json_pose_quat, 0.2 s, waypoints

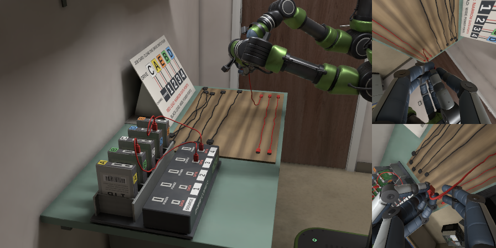R 482 40 263, 29 27 -92, -52 -76 -39, 32, tips 0 -25 146, 12 24 147, -12 24 146. L 498 51 261, 8 -75 -66, 77 -37 52, 4, tips 0 11 145, 12 -8 146, -12 -13 147. Base. Camera 304 1422 690, 25 -87 -43, -96 -27 -2
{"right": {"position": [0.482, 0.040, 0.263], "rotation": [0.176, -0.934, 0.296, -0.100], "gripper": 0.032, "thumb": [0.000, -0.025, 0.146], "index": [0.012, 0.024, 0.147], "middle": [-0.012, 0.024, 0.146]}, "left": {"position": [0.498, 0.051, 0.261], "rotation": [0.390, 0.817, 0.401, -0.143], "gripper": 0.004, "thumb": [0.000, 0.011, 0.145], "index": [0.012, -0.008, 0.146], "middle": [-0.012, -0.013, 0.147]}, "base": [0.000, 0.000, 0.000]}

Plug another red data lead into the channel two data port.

{"right": {"middle": [-0.012, 0.024, 0.147]}, "left": {"gripper": 0.000, "thumb": [0.000, 0.007, 0.143], "middle": [-0.012, -0.004, 0.144]}}
